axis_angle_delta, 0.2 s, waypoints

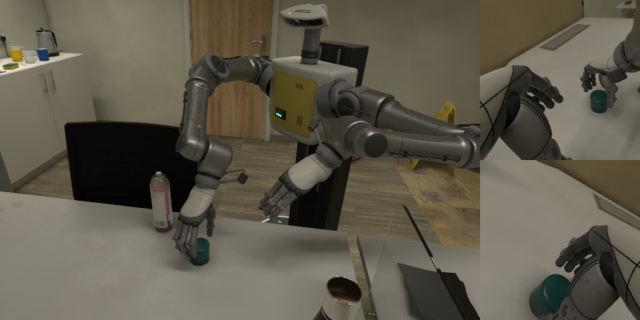R 668 255 61, -2 4 -100, 92 40 0, 71, tips 11 6 134, 25 93 135, 6 94 135, -11 95 131. L 505 363 193, 11 -41 -91, -98 -18 -4, 85, tips 10 0 133, 25 -101 136, 6 -102 135, -11 -103 131. Camera 981 834 638, -53 -71 -45, -81 59 3

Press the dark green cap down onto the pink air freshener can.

right position: 0.0 0.1 -2.0; rotation: 0.57 -0.82 -0.02 0.5; gripper: 6.3; thumb: 0.1 0.3 0.0; index: 0.0 -0.6 0.0; middle: 0.0 -0.5 0.0; ring: 0.0 -0.5 0.0
left position: 0.0 0.0 0.0; gripper: 8.5; thumb: 0.0 0.0 0.0; index: 0.0 0.0 0.0; middle: 0.0 0.0 0.0; ring: 0.0 0.0 0.0
